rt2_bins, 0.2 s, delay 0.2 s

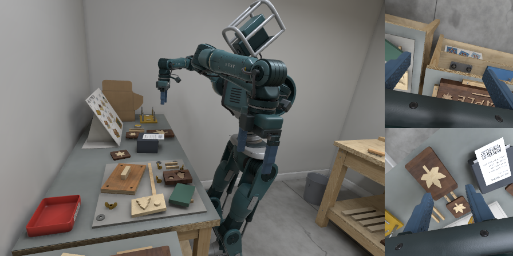R 407 -273 250, 0 0 -100, 37 93 0, 50. L 291 497 271, 0 0 -100, 0 100 0, 110. Base. Camera 586 909 498, -28 -91 -32, -96 27 7

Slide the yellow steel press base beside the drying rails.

0 129 85 113 127 128 104 168 128 128 128 128 128 128 0 128 128 128
